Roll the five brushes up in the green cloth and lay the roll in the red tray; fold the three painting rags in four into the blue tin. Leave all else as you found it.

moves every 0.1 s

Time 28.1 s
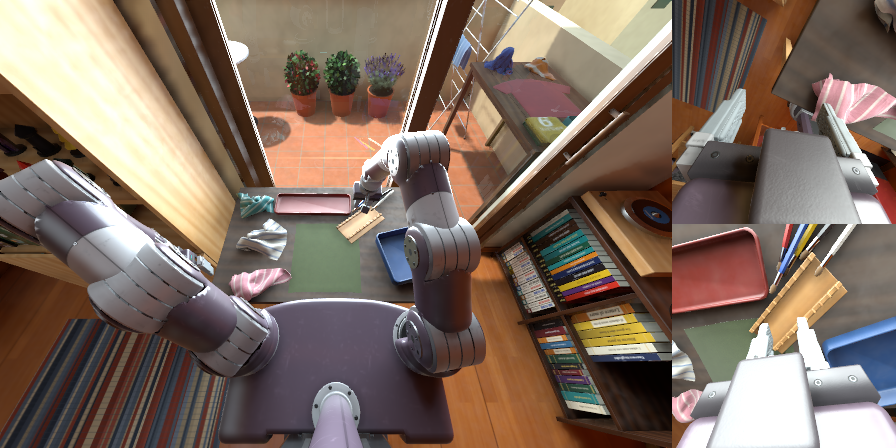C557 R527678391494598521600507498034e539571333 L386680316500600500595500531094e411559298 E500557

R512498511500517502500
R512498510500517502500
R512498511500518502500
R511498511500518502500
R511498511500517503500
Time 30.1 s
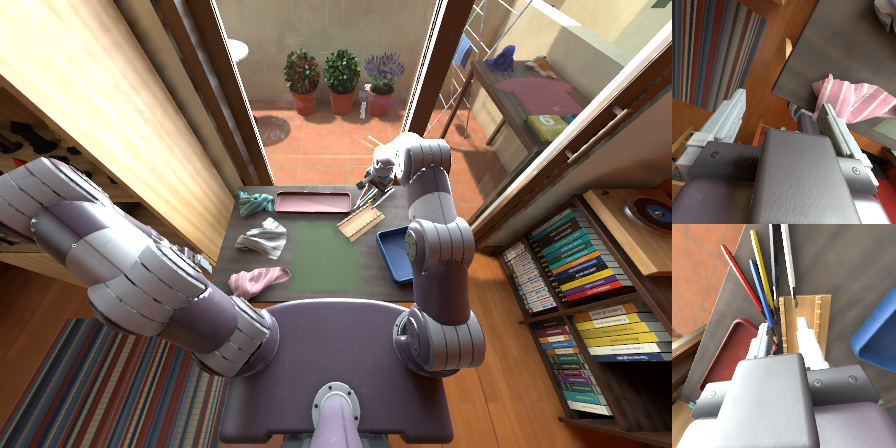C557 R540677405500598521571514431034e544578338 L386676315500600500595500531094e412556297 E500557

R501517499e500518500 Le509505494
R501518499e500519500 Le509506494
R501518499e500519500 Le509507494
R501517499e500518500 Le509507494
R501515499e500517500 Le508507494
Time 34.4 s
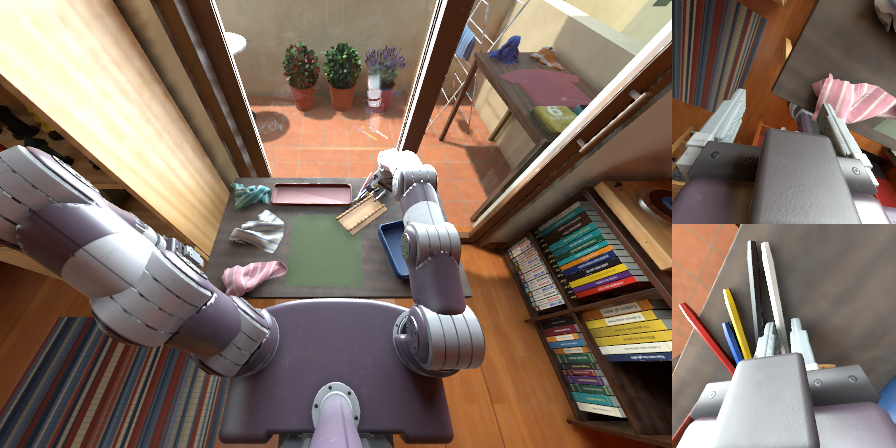C557 R555691417515597519574502432017e548601345 L386663316500600500595500531094e419549292 E500557

hold
R500499499500500500497
hold
R501499499500500500497
hold
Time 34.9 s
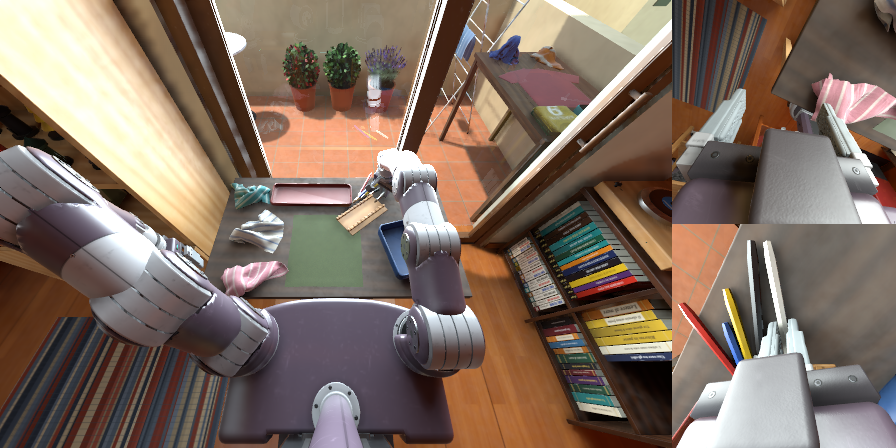C557 R555691416515597519574502432012e548601345 L386663316500600500595500531094e419549292 E500557

R501499499500500500497
hold
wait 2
R500492498
R500485498
R501481497
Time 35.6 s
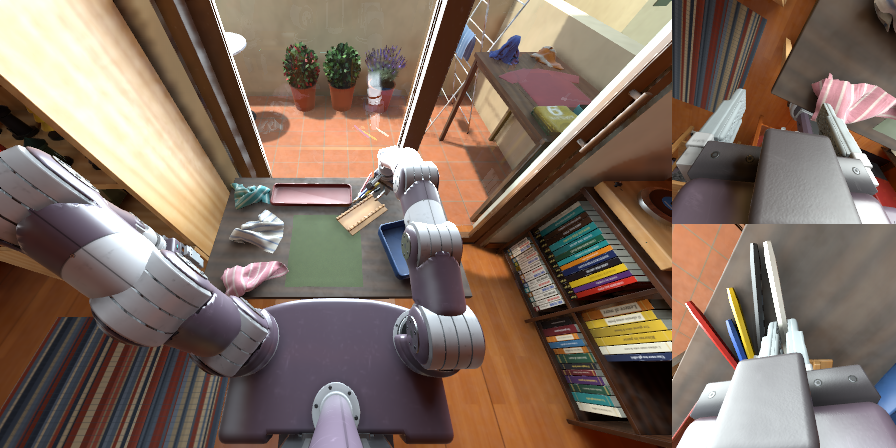C557 R555687416515597519574502432012e548598345 L386663315500600500595500531094e419549291 E500557

R501481496
R499482495500501500500
R495484492500502500500
R488487485500504500500
R481490479500507500500
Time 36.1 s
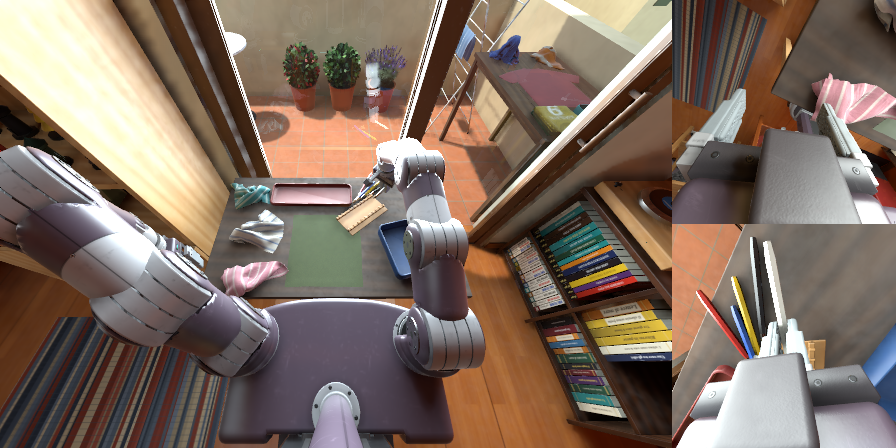C557 R551679411516597519571502429012e546588342 L386663315500600499595500531094e419549291 E500557

R476492474499510499500
R474494471499511499500
R473495470499511500500
R473494470500511500500
R473494471500511499500
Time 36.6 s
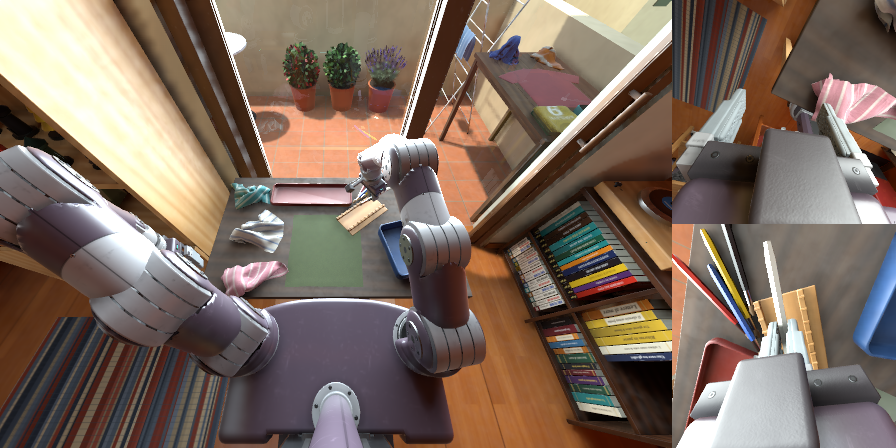C557 R538676397520597515556502417012e537577336 L386663316500600499595500531094e419549292 E500557

R472495470499511499500
R472495470499511500500
R473495470499511500500
R473495470499511500500
R473497471499511500500
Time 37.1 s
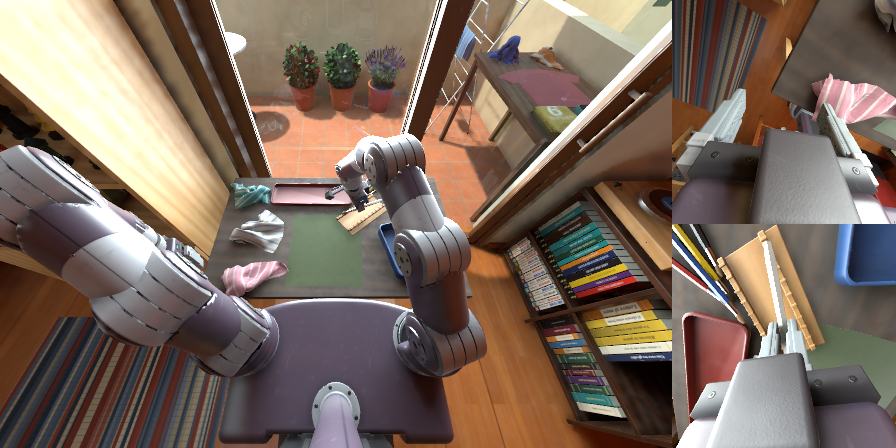C557 R523674382524597510538501408012e527571330 L387663316500600499595500531094e419549292 E500557

R472500471500510500500
R472503471500510499500
R473504471500510499500
R473506471499510500500
R473507470499509500500
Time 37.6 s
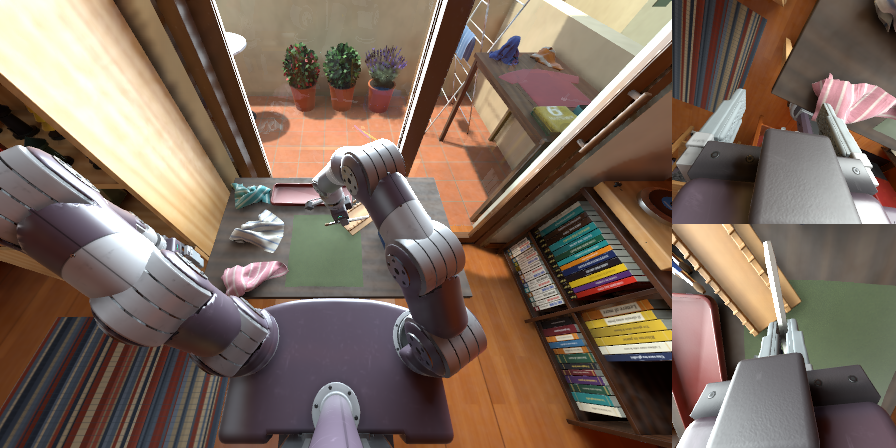C557 R508676367526596506521500402012e517570324 L387663316500600500595500531094e420549292 E500557

R473507471500509500500
R473506471500509500500
R474506471500510500500
R476506474500509500500
R478506477500508500500
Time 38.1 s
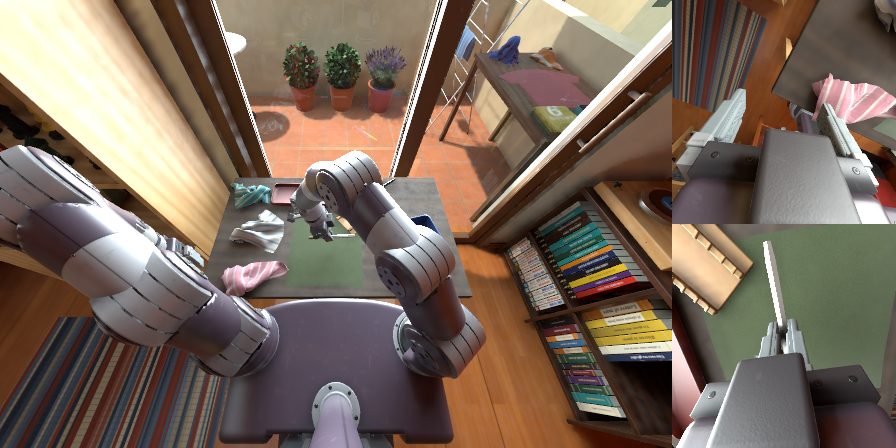C557 R494680353528596502505501400012e507571318 L387663316500600500595500531094e420549292 E500557

R485504484499505500500
R492501490499503501500
R497499496500501501500
hold
hold
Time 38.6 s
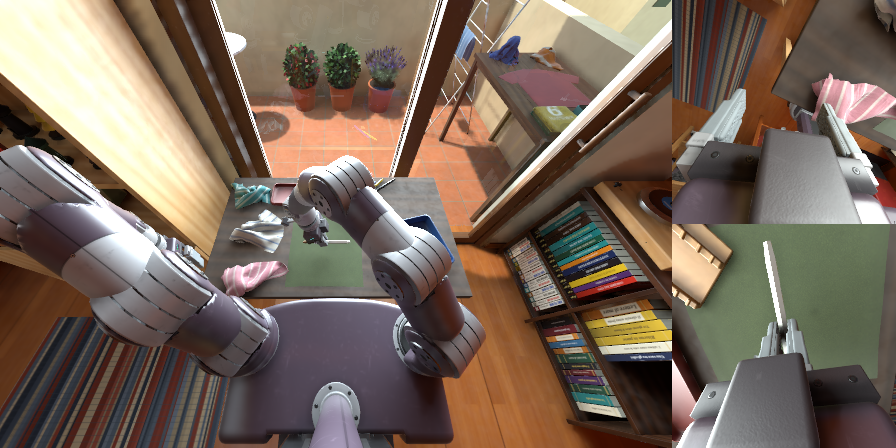C557 R491681350528596500501500400012e504573316 L387663316500600500595500531094e420549292 E500557

R501504499
R500509499
R500512499
R500511500
R500510500
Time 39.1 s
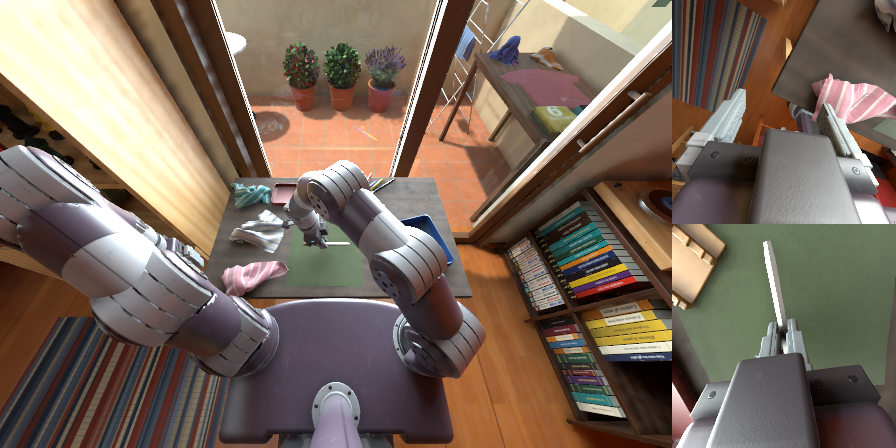C557 R490686350528596500501500400012e503576318 L387663316500600500595500531094e420549292 E500557

R500510499
R500508499
R500506499
R501505499
R501504499
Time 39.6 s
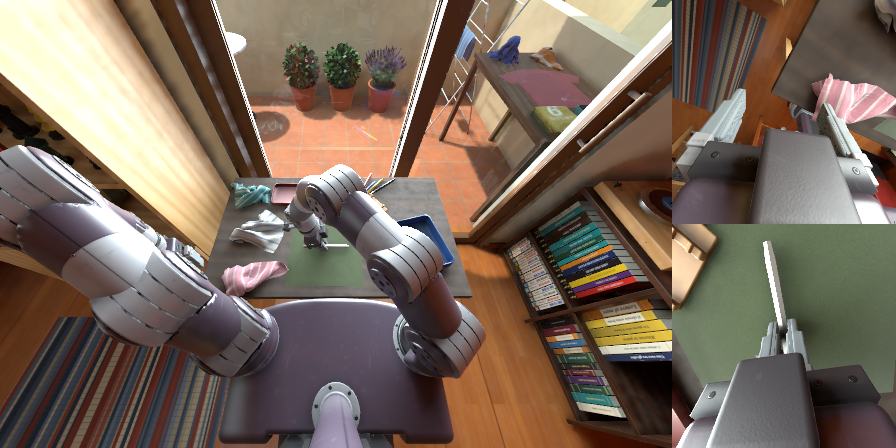C557 R490690350528596500501500400012e502579319 L387663316500600500595500531094e420549292 E500557

hold
hold
R501499499
hold
R501499499500500500509
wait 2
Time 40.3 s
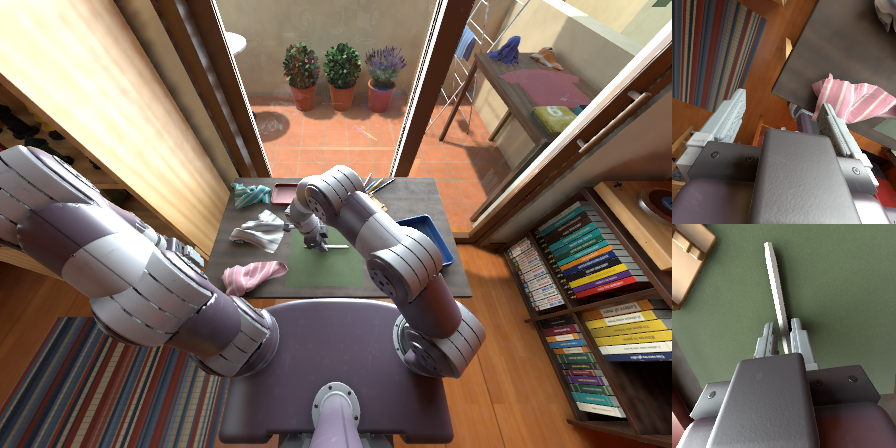C557 R490690350528596500501500400021e502580319 L387663316500600500595500531094e420549292 E500557

hold
hold
hold
R501493499
R501486499
R501483499
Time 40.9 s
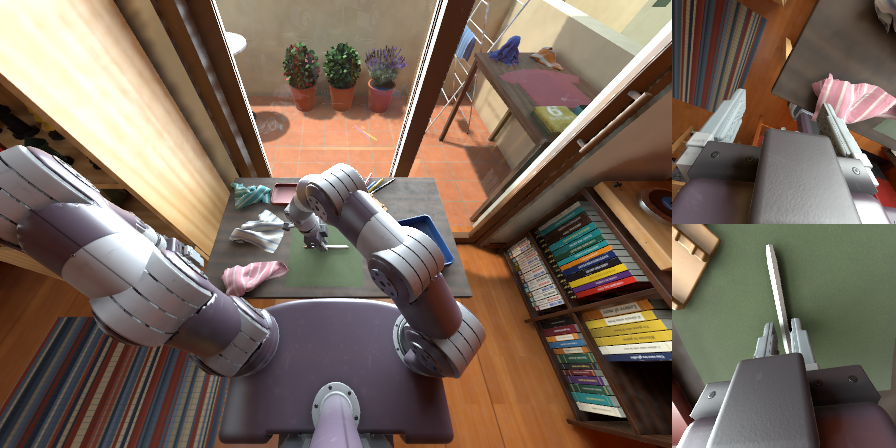C557 R490688349527596500501500400021e503578318 L387663316500600500595500531094e420549292 E500557

R501484500
R503485502500499500500
R506486506500498500500
R514488514500496500500
R521490522501494500500
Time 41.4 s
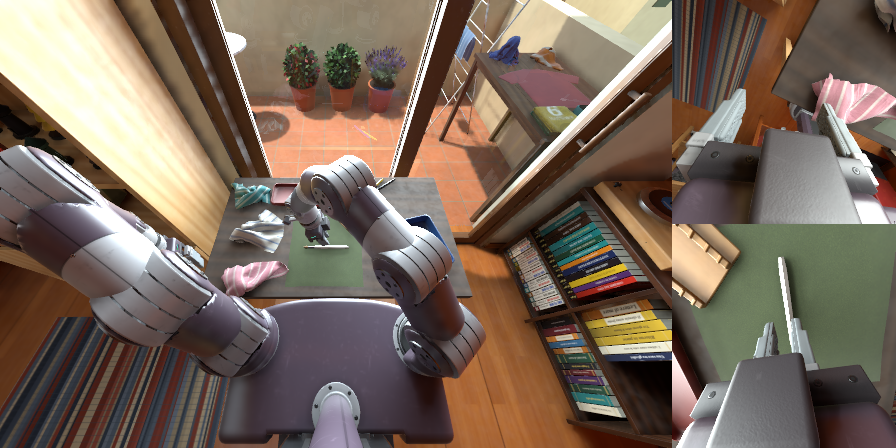C557 R493681353527596501504500400021e506573318 L387663316500600500595500531094e420549292 E500557

R526492528501492500500
R528493531501490500500
R529494532501490500500
R529494532501490500500
R530494532501490500500
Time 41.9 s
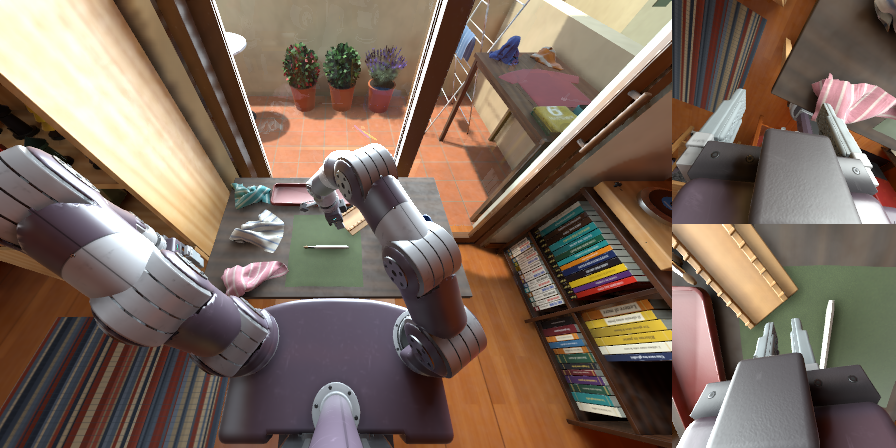C557 R507677369526596507520501402021e516572324 L387663316500600500595500531094e420549292 E500557

R530494532502490500500
R529494533502490500500
R529496533502491500500
R529498533502491500500
R528501533502491500500
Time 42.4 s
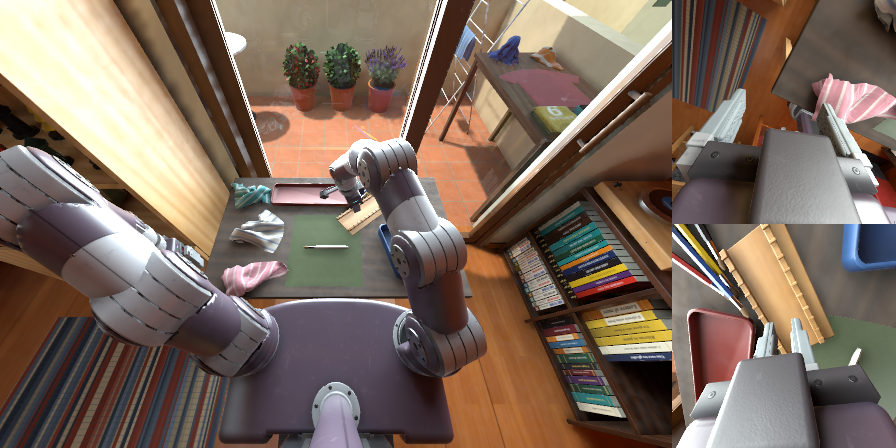C557 R522675387524596513537504407021e526574331 L387663316500600500595500531094e420549292 E500557

R528503534501492500500
R528505534501492500500
R528505534502492500500
R528505534502492500500
R528505534502492500500
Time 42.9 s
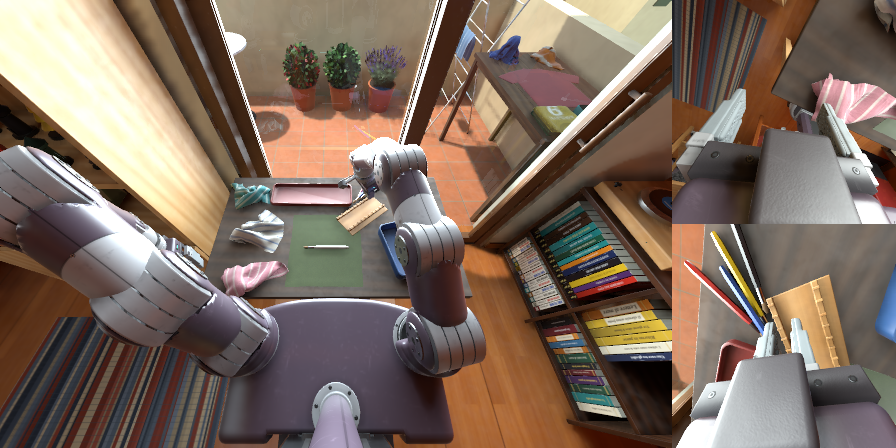C557 R536678405522596518550505414021e535583339 L386663316500600500595500531094e419549292 E500557

R528505534502492500500
R526505532502493500500
R522504527502494500500
R515503519502495500500
R509501510
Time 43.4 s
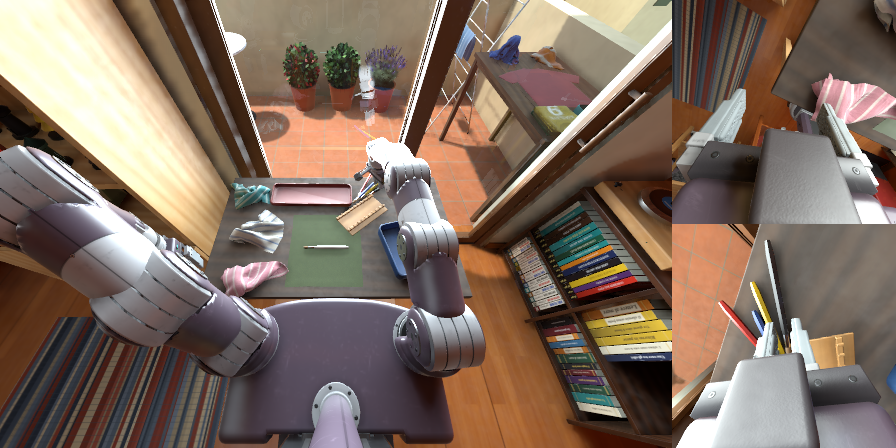C557 R548680420520596522560506420021e542597344 L386663315500600500595500531094e419549291 E500557

R503500504
hold
hold
R501499499
R502500499
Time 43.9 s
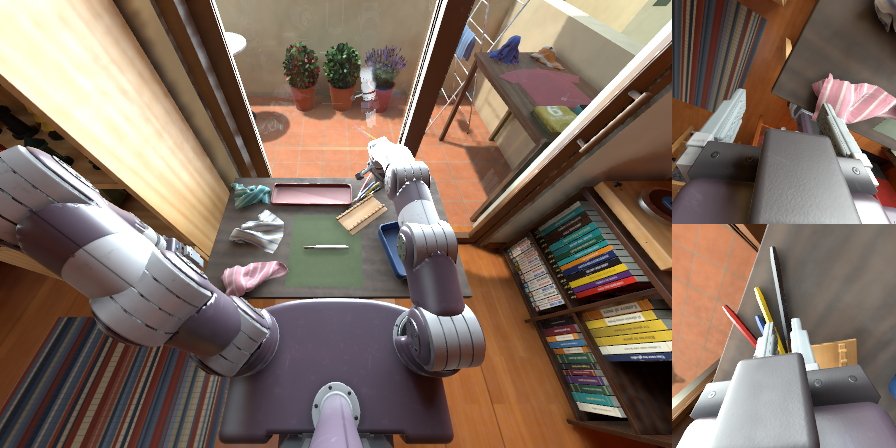C557 R549680421520595523561507421021e543598344 L386663315500600500595500531094e419549292 E500557

R504504501500500501500
R507508503
R510511504
R510510505501500500500
R509510504
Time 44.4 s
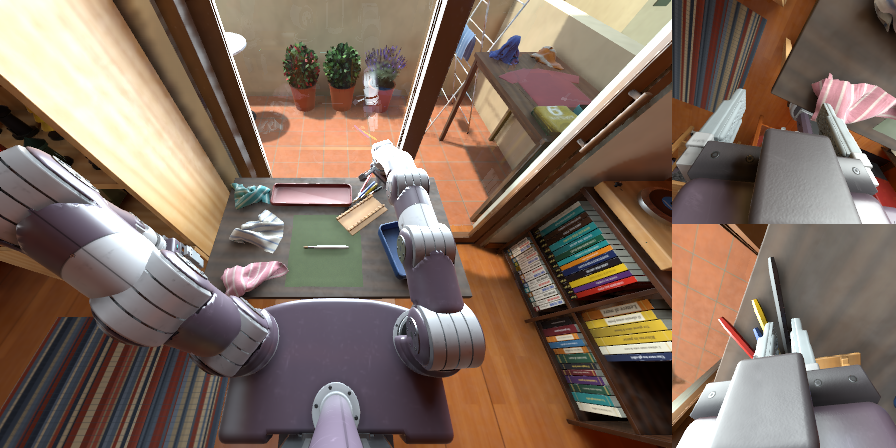C557 R552685423519595523560507421021e545604345 L386663315500600500595500531094e419549291 E500557

R508509503502500501500
R506507502
R503506501
R501505500
R501504500
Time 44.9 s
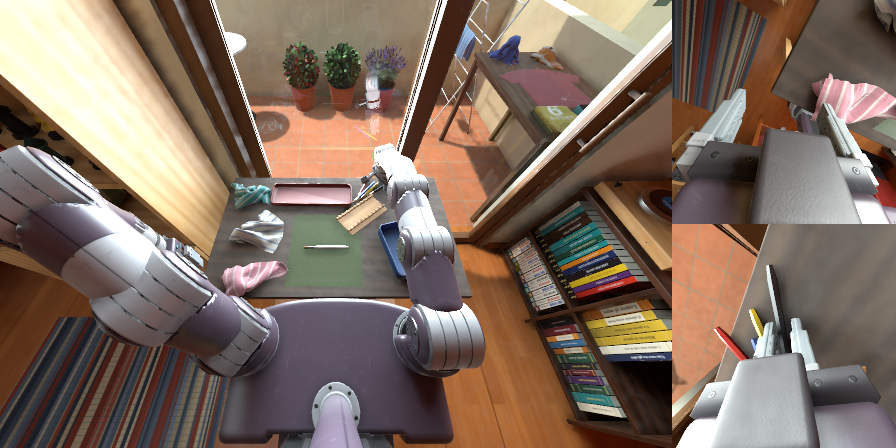C557 R554689425518595524560509421021e546609346 L386663315500600500595500531094e419549291 E500557

R501504499
R500503499
R500501499
hold
hold
R500501499500500500497
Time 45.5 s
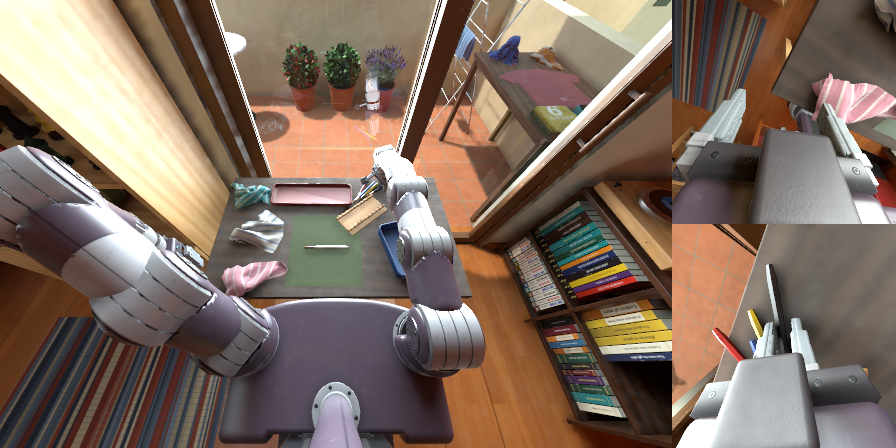C557 R554690425518595524560509421021e546611346 L386663316500600500595500531094e419549292 E500557

hold
R500501499500500500497
hold
R501501499500500500497
hold
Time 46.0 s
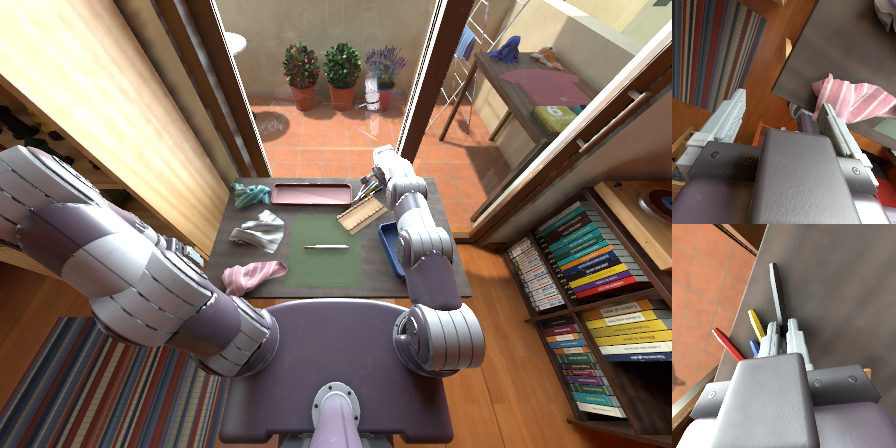C557 R554690425519595524560508421013e546612346 L386663316500600500595500531094e419549292 E500557

R501500498500500500497
hold
R501500499500500500497
hold
hold
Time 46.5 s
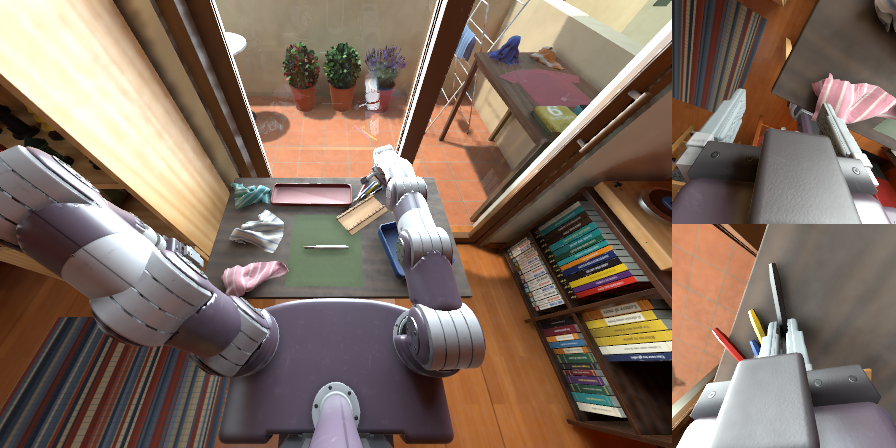C557 R554690425519595524560508421012e546612346 L386663316500600500595500531094e419549292 E500557

hold
R501498499
R502494499
R503491499
R502488498
R501484496
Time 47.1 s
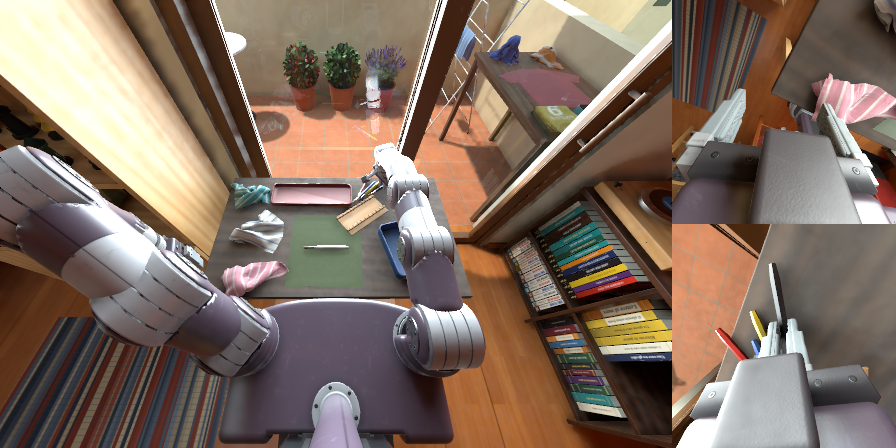C557 R555687425519595524560508421012e546609346 L386663315500600500595500531094e419549291 E500557

R499481494
R497479491
R494481487499501500500
R488484482499504500500
R482489477499506500500
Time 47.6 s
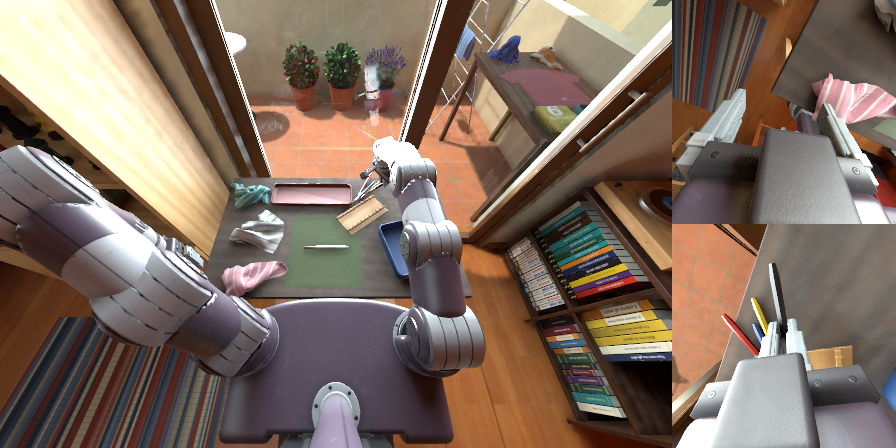C557 R552678420519595524559508419012e545594344 L386663315500600499595500531094e419549292 E500557

R477493472499506500500
R474495469499507500500
R473495469498508500500
R474495469498508499500
R474496469498507499500
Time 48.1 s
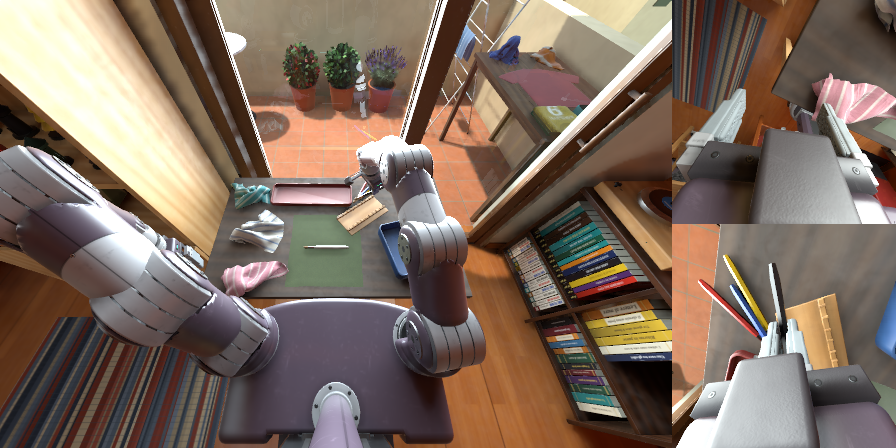C557 R539676405523595519548506412012e536581338 L386663316500600499595500531094e419549292 E500557

R474496469499507500500
R473496469499508500500
R473496469498508500500
R473497469498508500500
R473499468498508499500
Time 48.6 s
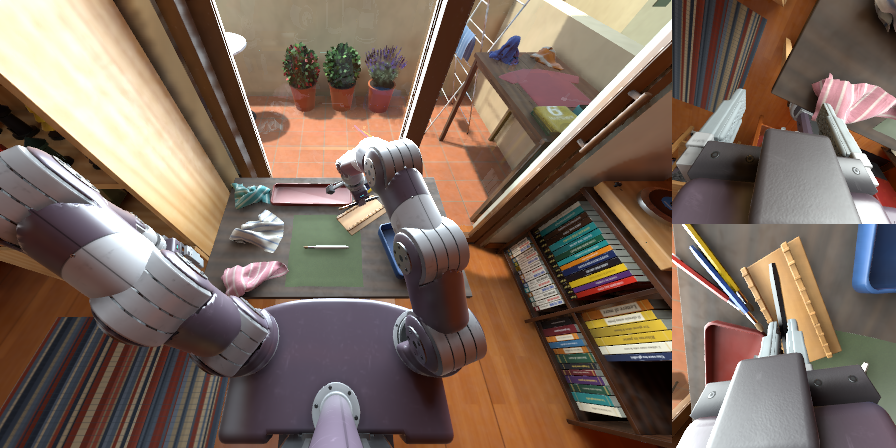C557 R524674389526596515536505407012e527574331 L387663316500600499595500531094e420549292 E500557

R472502467498509499500
R471505466498510500500
R471509466499511500500
R470510466499511500500
R470510465498511500500
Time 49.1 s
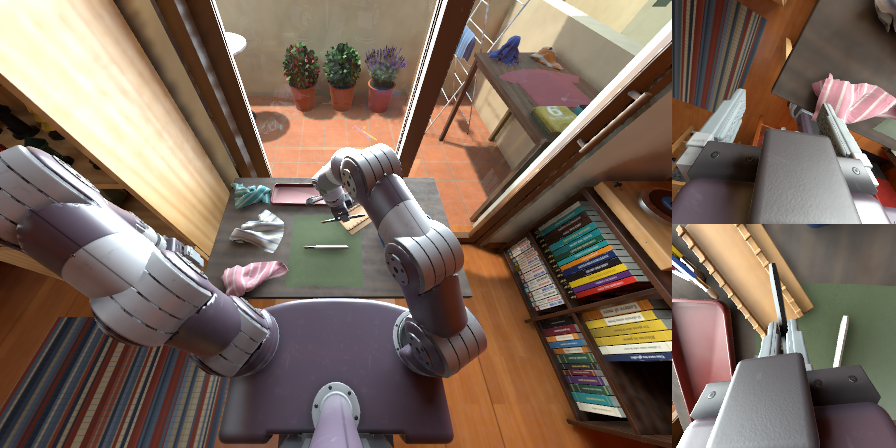C557 R509678372529595508519502402012e516573325 L387663316500600500595500531094e420549292 E500557

R470510465498511501500
R473510468499510501500
R476509472499509500500
R484506480499506500500
R491503489499504501500
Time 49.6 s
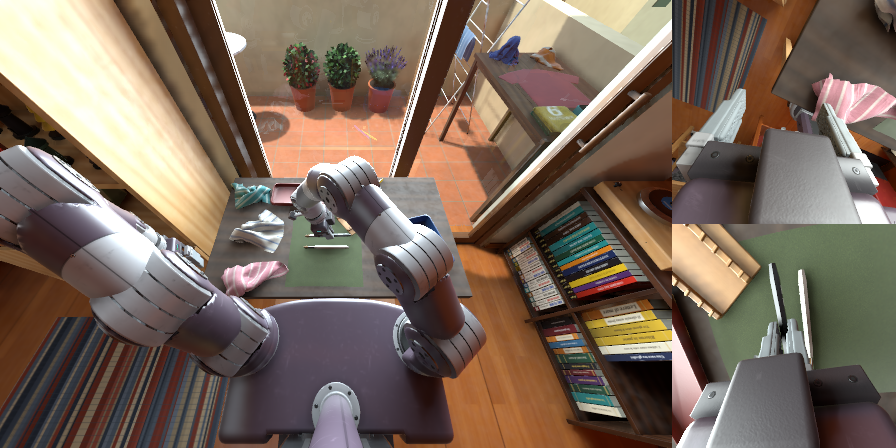C557 R496682357530595501502501400012e507576320 L387663316500600500595500531094e420549292 E500557

R497500495
hold
R500499499500500500500
hold
hold
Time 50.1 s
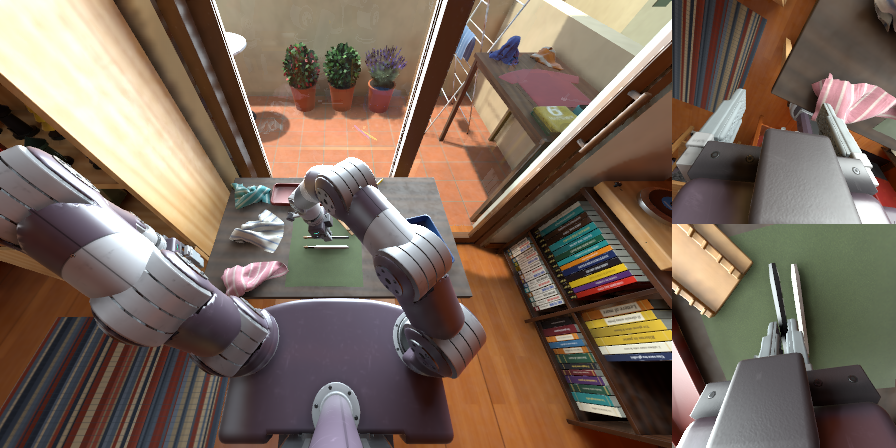C557 R494683356529596500501500400012e506576320 L387663316500600500595500531094e420549292 E500557

R501505499
R502510499
R502512499
R501510500
R500508500
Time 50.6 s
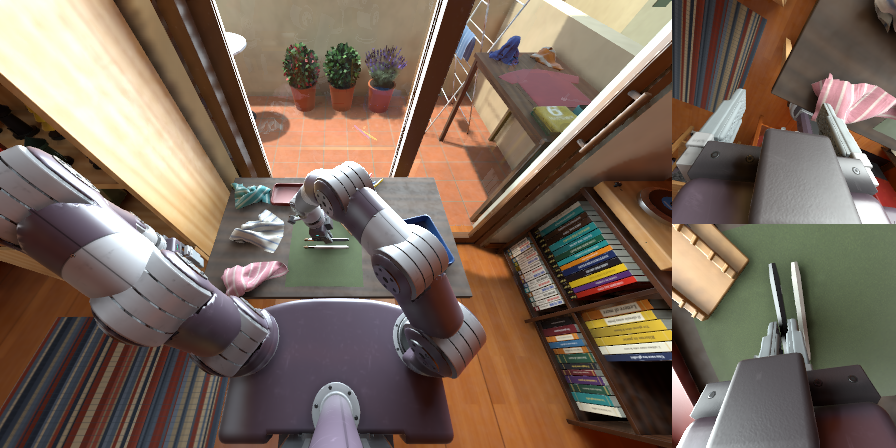C557 R495687356530596500501500400012e505580321 L387663316500600500595500531094e420549292 E500557

R500506499
R501505499
R501504499
hold
R501500499
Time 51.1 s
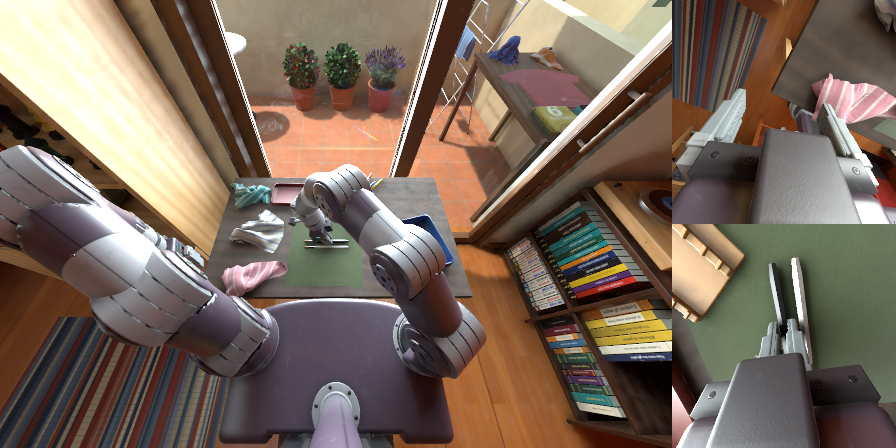C557 R494690356529596500501500400012e505582322 L387663316500600500595500531094e420549292 E500557

hold
hold
R501499499500500500506
hold
hold
hold
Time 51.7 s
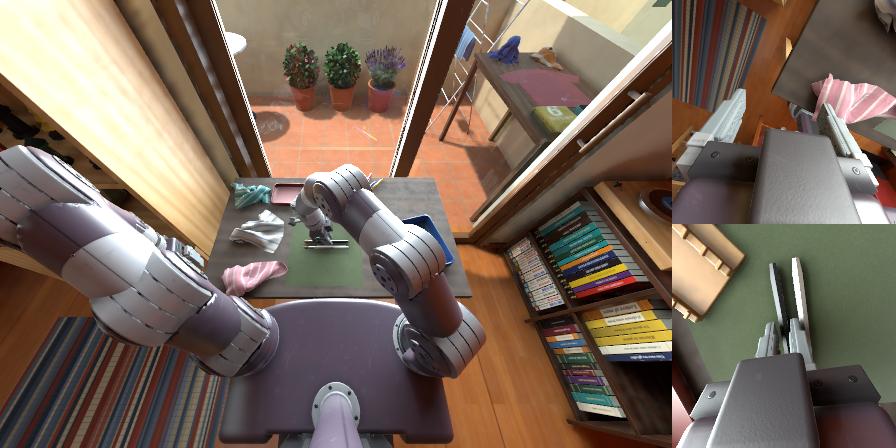C557 R494690356529596500501500400018e505582322 L387663316500600500595500531094e420549292 E500557

hold
hold
R501493499
R501487499
R501484499
R501486499
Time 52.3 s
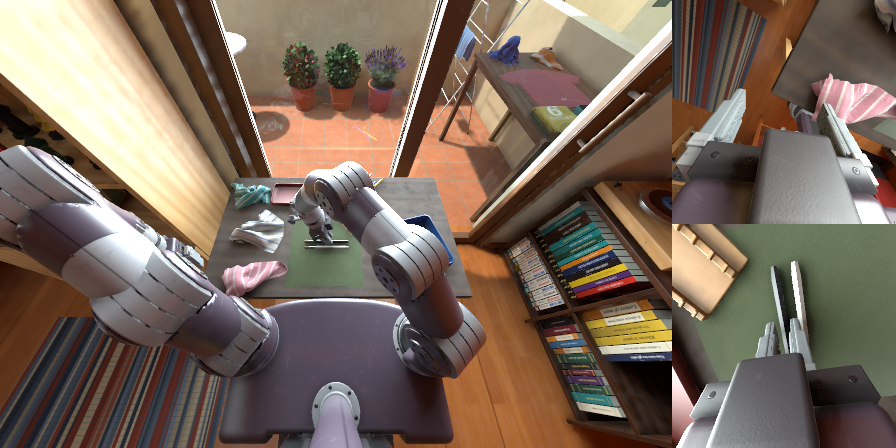C557 R495686356529596500501500400018e506579321 L387663316500600500595500531094e420549292 E500557

R500491500
hold
R501499499
hold
R503498501500499500513
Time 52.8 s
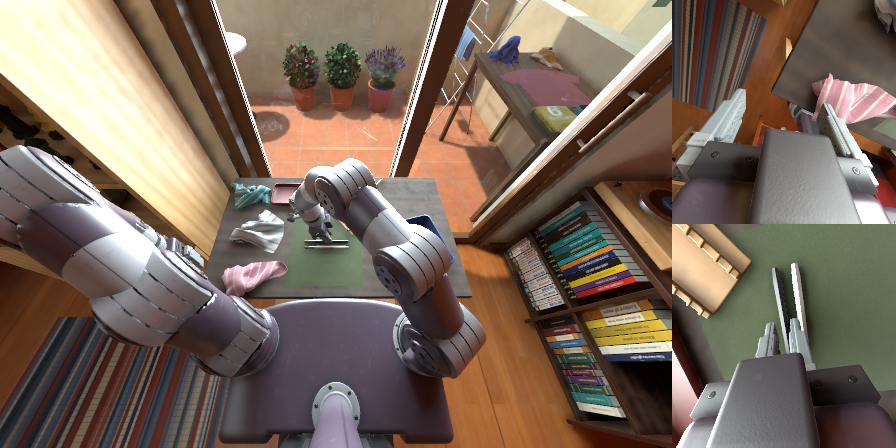C557 R495684356529596500501500400018e506577320 L387663316500600500595500531094e420549292 E500557

R511495513501495500500
R520493526501490501500
R525492533501487501500
R526491534502486500500
R526491534502486500500
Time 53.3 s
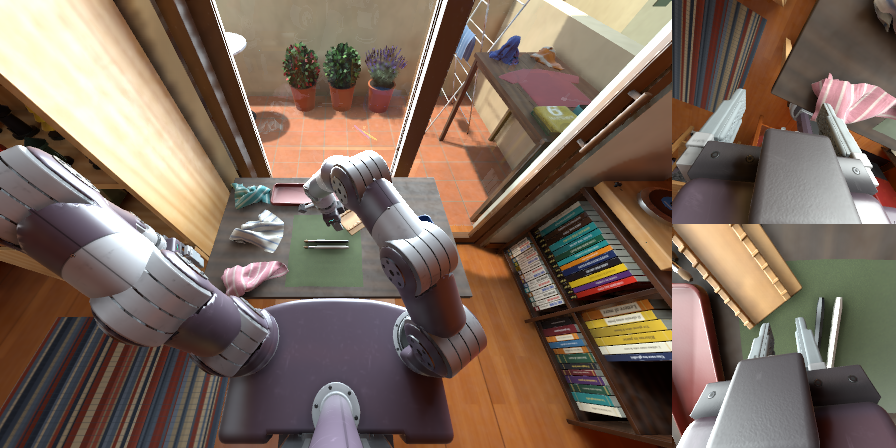C557 R505681370528596507520502402031e513576324 L387663316500600500595500531094e420549292 E500557

R525491533502486500500
R525492533501486500500
R524493533501487500500
R524496533502487500500
R523499533502487500500
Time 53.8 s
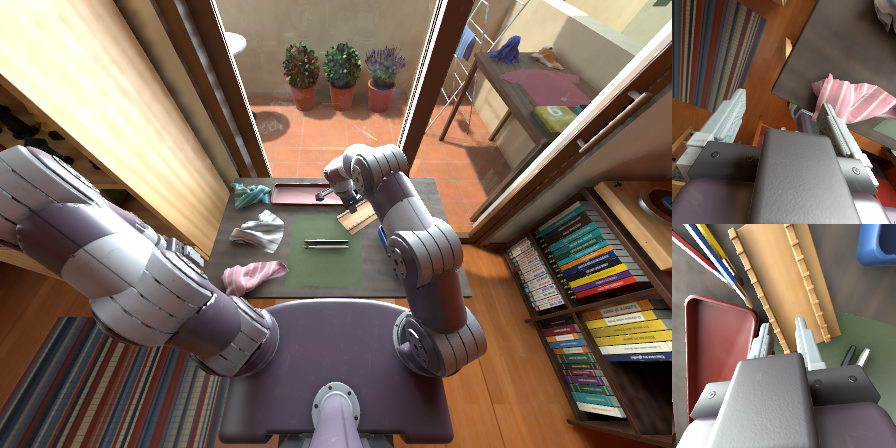C557 R518678388525596516543503410031e522577330 L387663316500600500595500531094e420549292 E500557

R523500533501487500500
R523502533501487500500
R522502533502487500500
R522503533502488500500
R522503533501488500500
